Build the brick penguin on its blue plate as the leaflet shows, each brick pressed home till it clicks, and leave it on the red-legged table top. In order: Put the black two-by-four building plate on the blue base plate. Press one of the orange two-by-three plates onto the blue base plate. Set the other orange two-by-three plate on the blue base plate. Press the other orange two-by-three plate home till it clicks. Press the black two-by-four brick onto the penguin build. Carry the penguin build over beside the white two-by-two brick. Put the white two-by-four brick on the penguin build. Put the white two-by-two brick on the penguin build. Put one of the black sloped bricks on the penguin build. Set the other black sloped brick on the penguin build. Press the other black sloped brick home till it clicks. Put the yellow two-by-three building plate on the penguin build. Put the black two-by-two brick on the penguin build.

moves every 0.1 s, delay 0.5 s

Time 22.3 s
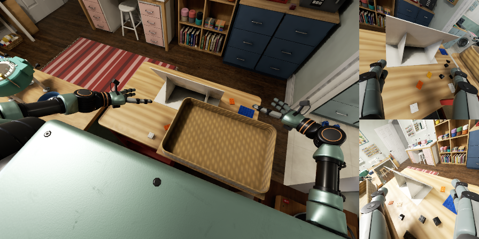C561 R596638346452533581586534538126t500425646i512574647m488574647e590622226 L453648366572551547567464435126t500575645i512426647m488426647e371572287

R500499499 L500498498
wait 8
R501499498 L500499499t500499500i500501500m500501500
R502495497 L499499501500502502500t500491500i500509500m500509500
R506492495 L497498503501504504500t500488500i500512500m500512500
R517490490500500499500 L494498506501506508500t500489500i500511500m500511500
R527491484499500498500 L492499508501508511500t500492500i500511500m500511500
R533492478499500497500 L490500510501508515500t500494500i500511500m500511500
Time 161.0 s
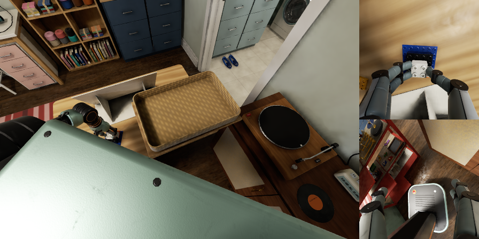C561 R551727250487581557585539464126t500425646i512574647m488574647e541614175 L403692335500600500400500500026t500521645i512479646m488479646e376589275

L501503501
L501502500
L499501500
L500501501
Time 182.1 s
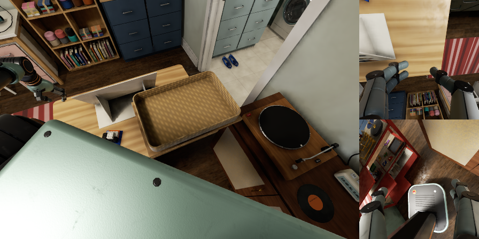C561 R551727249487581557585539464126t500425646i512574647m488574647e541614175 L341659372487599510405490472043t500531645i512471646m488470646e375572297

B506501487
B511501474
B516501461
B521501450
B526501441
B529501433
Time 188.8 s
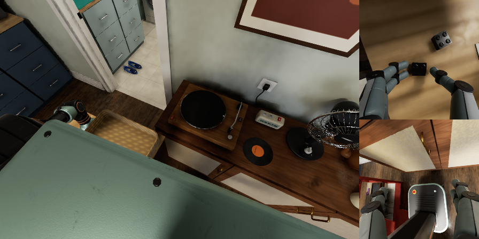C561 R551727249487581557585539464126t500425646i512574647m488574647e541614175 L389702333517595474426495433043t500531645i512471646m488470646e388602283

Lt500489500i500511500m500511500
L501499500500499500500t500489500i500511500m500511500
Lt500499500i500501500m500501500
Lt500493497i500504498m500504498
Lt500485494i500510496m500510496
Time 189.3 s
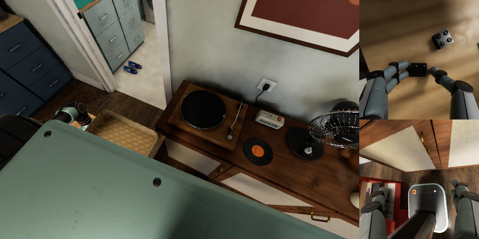C561 R551727250487581557585539464126t500425646i512574647m488574647e541614175 L389703333517595474426495433043t500530645i512471646m488471646e388603283

Lt500482493i500513495m500513495
Li500513496m500513496
Lt500483494i500514496m500514496
hold
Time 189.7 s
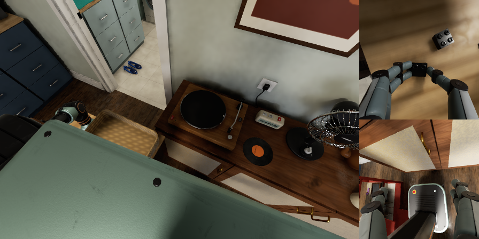C561 R551727250487581557585539464126t500425646i512574647m488574647e541614175 L389703334518595474427495432030t500524646i512477647m488477647e388603284

hold
L501495500
L499491502502501501500
L492487513510502507500
L484485524519503514500
L481484530525505520500
L480483533530507523500
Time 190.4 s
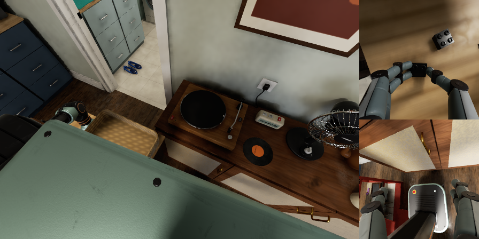C561 R551727250487581557585539464126t500425646i512574647m488574647e541614175 L389703334518595474427495432026t500522645i512478646m488478646e388602283

L483484533529507522500
L482484535527508521500
L477481540521510518500
L470477543514511516500
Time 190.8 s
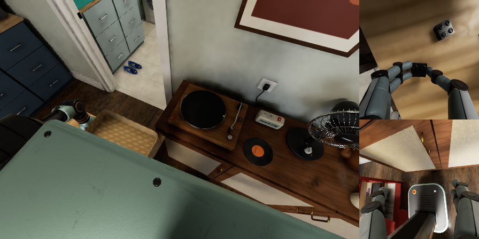C561 R551727249487581557585539464126t500425646i512574647m488574647e541614175 L384698341503600492425497434026t500522645i512478646m488478646e380593279

L463470542506512514500
L460465534498513510500
L462464523491511505500
L468468511486507499500
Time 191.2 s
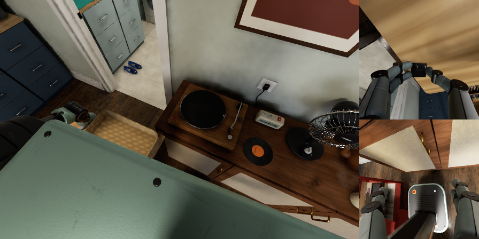C561 R551727250487581557585539464126t500425646i512574647m488574647e541614175 L376692356476592531419498442026t500522645i512478646m488478646e377590277

L472470503484505494500
L474469500483505492500
L476470498483504491500
L478472496486503491500
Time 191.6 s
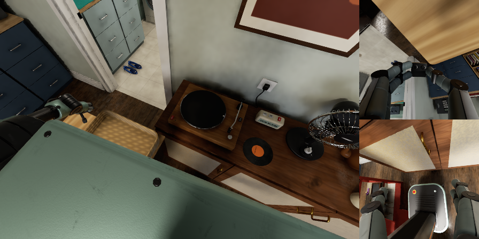C561 R551727249487581557585539464126t500425646i512574647m488574647e541614175 L360679373468585541411487457026t500522645i512478646m488478646e374581285

L482476494490502492500
L489484495494501496500
L495492497
L499497498500500500500
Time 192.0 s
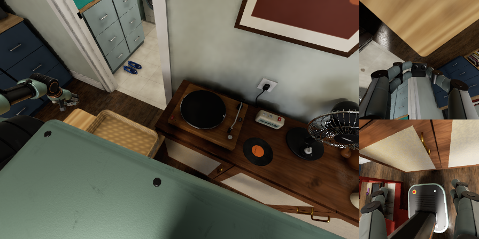C561 R551727249487581557585539464126t500425646i512574647m488574647e541614175 L348667374477595522406485468026t500522645i512478646m488478646e374572294

hold
hold
hold
B499500501
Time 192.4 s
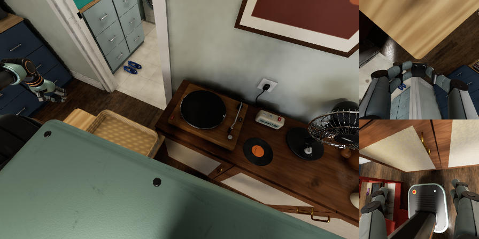C561 R551727249487581557585539464126t500425646i512574647m488574647e541614175 L342659372487599510405490472026t500522645i512478646m488478646e375572297

B496500508
B490500520
B483499533
B476499545
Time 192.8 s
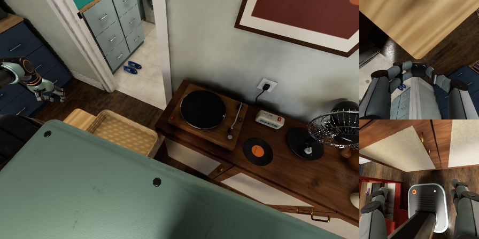C561 R551727249487581557585539464126t500425646i512574647m488574647e541614175 L342659372487599510405490472026t500522645i512478646m488478646e375572297

B471498556
B467498564
B462497572
B461497576
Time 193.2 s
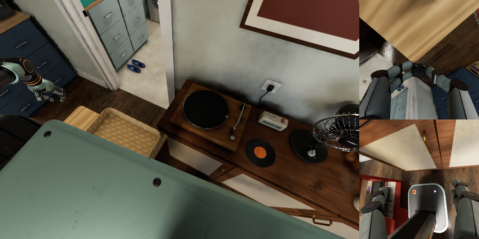C561 R550727248487581557585539464126t500425646i512574647m488574647e540614173 L341659372487599510405490472026t500522645i512478646m488478646e374571295

B459496580
B460496579
B460497578
B461497575
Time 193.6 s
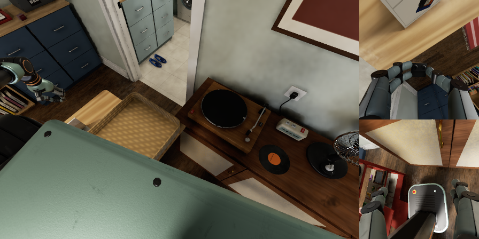C561 R551727249487581557585539464126t500425646i512574647m488574647e541614175 L342659372487599510405490472026t500522645i512478646m488478646e375571296

B465497567
B469497562
B475498551
B480499539
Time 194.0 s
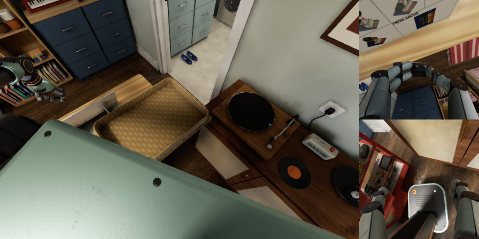C561 R551727249487581557585539464126t500425646i512574647m488574647e541614175 L342659372487599510405490472026t500522645i512478646m488478646e375571297

B486500527
B493500514
hold
hold
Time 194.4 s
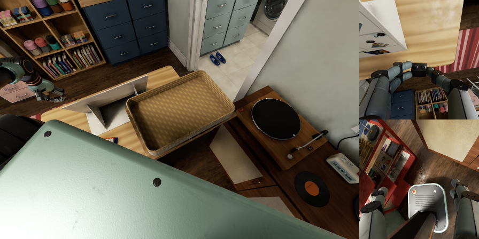C561 R552727250487581557585539464126t500425646i512574647m488574647e542614176 L342659373487599511405491472026t500522645i512478646m488478646e376572298

hold
L501498499
hold
hold
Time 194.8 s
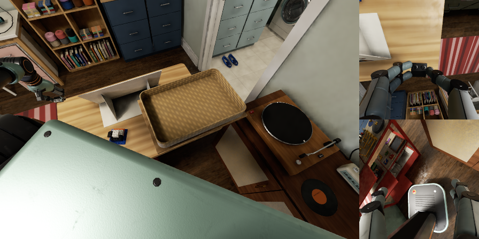C561 R551727250487581557585539464126t500425646i512574647m488574647e542614176 L342659373487599511405491472026t500522645i512478646m488478646e376572298

hold
hold
hold
L503503500500502501500
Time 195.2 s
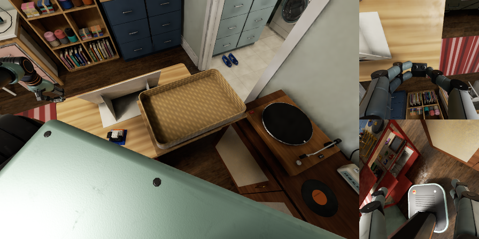C561 R551727249487581557585539464126t500425646i512574647m488574647e541614175 L341659372487599510405490472026t500522645i512478646m488478646e375571297

L505509499501506504500
L509522498504515510500
L513533495507524516500
L517535492508528518500
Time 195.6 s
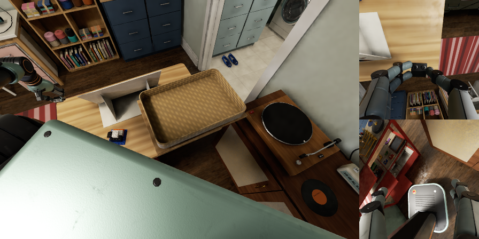C561 R551727249487581557585539464126t500425646i512574647m488574647e541614175 L341659372487599510405490472026t500522645i512478646m488478646e375571297

L519532491507528518500
L524528488503530519500
L529526483499534520500
L535519478494537519500
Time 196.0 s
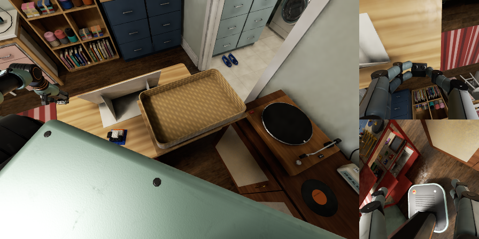C561 R551727249487581557585539464126t500425646i512574647m488574647e541614175 L344668372477595519403478491026t500522645i512478646m488478646e374573293

L542512473488538516500
L548503470486536514500
L554498468485534512500
L556494470484530508500
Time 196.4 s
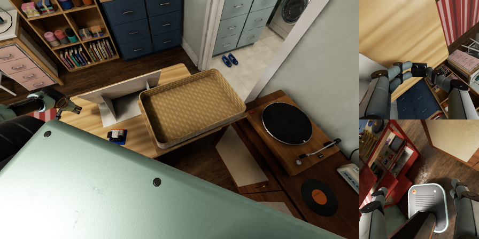C561 R551727249487581557585539464126t500425646i512574647m488574647e541614175 L353680367465586537417453530026t500522645i512478646m488478646e374580284

L559493472482527506500
L558493475480522505500
L558495477478518504500
L555499480478513504500
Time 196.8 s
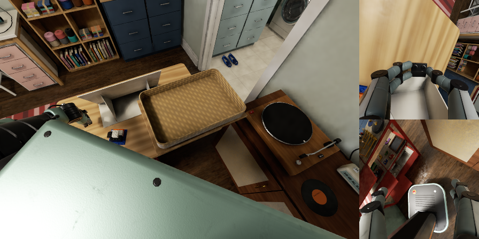C561 R551727250487581557585539464126t500425646i512574647m488574647e541614175 L373683355467586540456449574026t500522645i512478646m488478646e372577279

L552503484480510504500
L545508488484507504500
L536514491489504504500
L524514494494501502500
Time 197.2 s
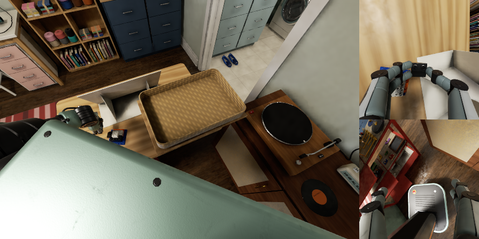C561 R551727250487581557585539464126t500425646i512574647m488574647e541614175 L396681344471592526488470595026t500522645i512478646m488478646e374584275

L511510497
L502505499
hold
hold
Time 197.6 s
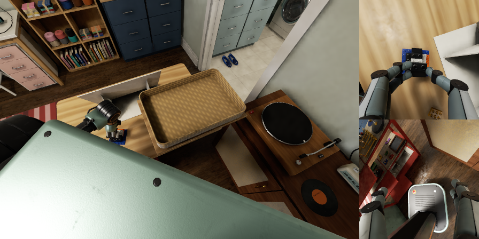C561 R551727250487581557585539464126t500425646i512574647m488574647e541614175 L415684338468594507500493600026t500522645i512478646m488478646e395612267

hold
L501500500i500515495
L501501501
L501502502
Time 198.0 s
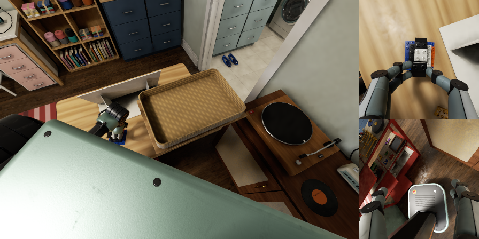C561 R551727250487581557585539464126t500425646i512574647m488574647e541614175 L418688337467594505500495600026t500522645i512478646m488478646e400616265

L501504502
L501506501
L501507501
L500507501
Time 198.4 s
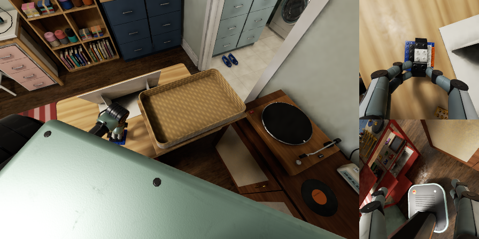C561 R551727250487581557585539464126t500425646i512574647m488574647e540614175 L418688337467594505500495600026t500522645i512478646m488478646e400616265

L499507500
L499506500
L499504500
L499503499
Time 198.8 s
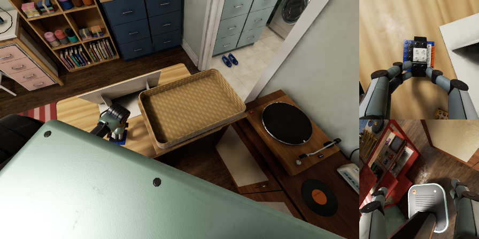C561 R551727250487581557585539464126t500425646i512574647m488574647e541614175 L418690338468594505500495600026t500522645i512478646m488478646e403618266

L500503499
L500503499
L500502500
L500501501
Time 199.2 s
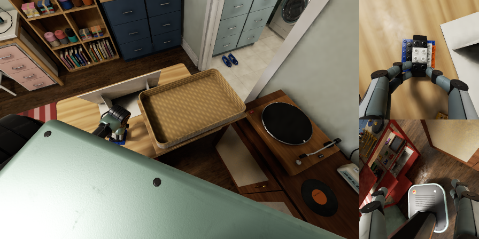C561 R551727250487581557585539464126t500425646i512574647m488574647e541614175 L417693338467594505500495600026t500522645i512478646m488478646e404618265

hold
L501502499
L500503499500500498500
L500505500500500497500
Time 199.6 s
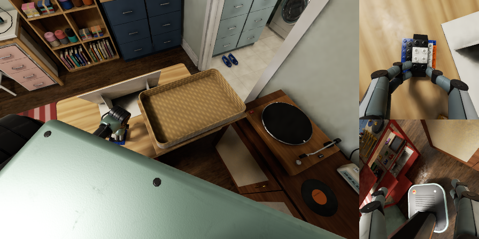C561 R551727250487581557585539464126t500425646i512574647m488574647e541614175 L417694338467594505500495600026t500522645i512478646m488478646e404619265

L499506500500500496500
L500506500500500495500
L500506500
L500507500
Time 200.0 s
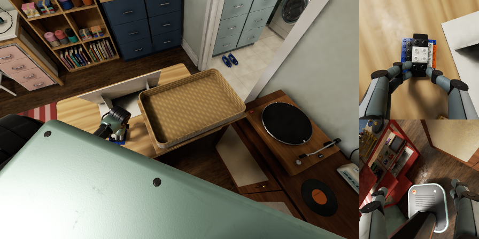C561 R551727250487581557585539464126t500425646i512574647m488574647e540614175 L417695338468595505500494600026t500522645i512479646m488478646e404619265

L500507500499500498500
Li500513497
L500506500500500499500
hold
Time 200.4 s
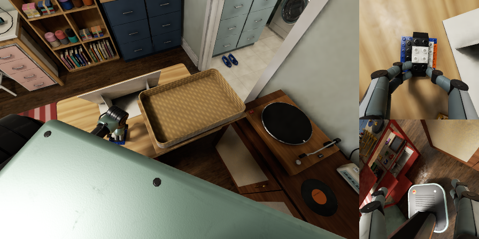C561 R551727250487581557585539464126t500425646i512574647m488574647e540614176 L417696339473596505500494600026t500522645i512479645m488479646e401617267

hold
L500507500500500498500
L500508500500500497500
L500509500500500497500
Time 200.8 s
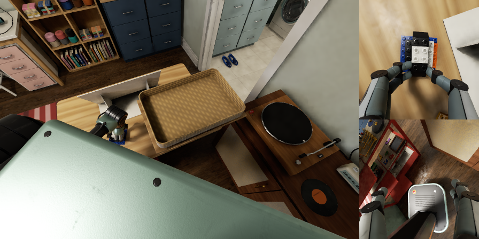C561 R551727250487581557585539464126t500425646i512574647m488574647e540614176 L417696339474596505500495600026t500522645i512479646m488479646e401617267

L499509500499499497500
hold
L500509500
L500509500500500499500
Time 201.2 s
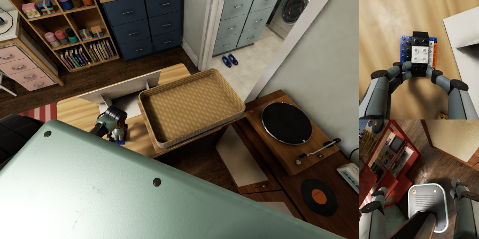C561 R551727250487581557585539464126t500425646i512574647m488574647e540614176 L417696339475597506500494600026t500522645i512479646m488479646e400616267

hold
L500508500t500487495i500510497m500510497
L500503500500500500500t500495498i500504499m500504499
L500499500t500501500i500499500m500499500
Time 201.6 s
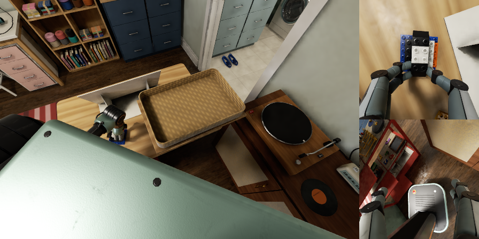C561 R550727250487581557585539464126t500425646i512574647m488574647e540614176 L417696339477597505500495600026t500522645i512479645m488479646e399616268

L500498500t500501500i500498500m500498500
Lt500503500i500497500m500497500
L501499499500500501500t500502500
Lm500498500
Lt500501500i500499500m500498500
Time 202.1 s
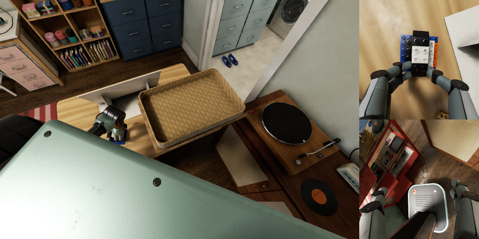C561 R551727250487581557585539464126t500425646i512574647m488574647e540614176 L417696338477597505500495600028t500523645i512479645m488478646e399615267

Lt500502501i500498501
hold
Lm500499501
Lt500501500
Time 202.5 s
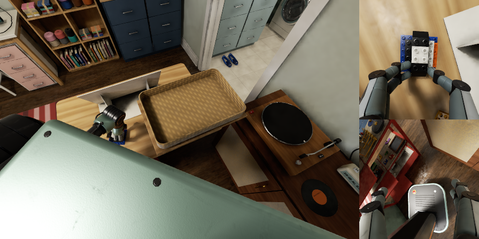C561 R551727250487581557585539464126t500425646i512574647m488574647e541614175 L417696338476597505500495600033t500526645i512476645m488475646e399615266

L500500500i500499501
hold
Li500499501
hold
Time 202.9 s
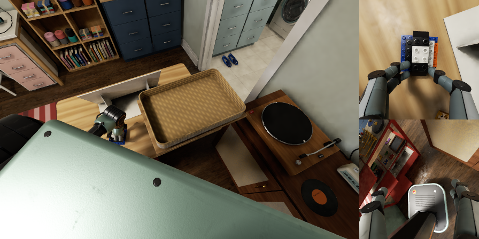C561 R551727250487581557585539464126t500425646i512574647m488574647e541614175 L417696338476597505500495600037t500528646i512474646m488474646e399615266

Li500498501
L500499499i500498500
L500497499
L500491499
L500482499499500500500
L499481496496500495500i500501500
L496487490491499488500
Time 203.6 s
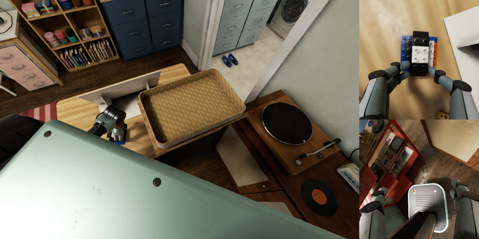C561 R551727250487581557585539464126t500425646i512574647m488574647e540614175 L417696338476597505500495600038t500528645i512474647m488473647e399615267

L493494486488499484500
L493499486488499484500
L495501490491499488500
L498502496
